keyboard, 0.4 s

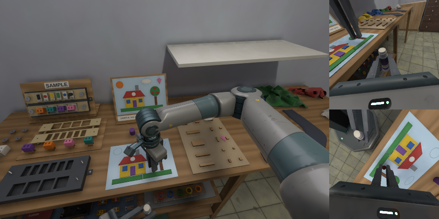R -49 565 312, 0 100 -1, -62 0 78, 15. L -56 630 174, 70 42 58, 64 0 -77, 27. Base. Head -12 39. Camera 1406, 0 63 78, 100 0 0

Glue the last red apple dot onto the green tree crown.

R> d7 f9 w54 q6 x6 L> x26
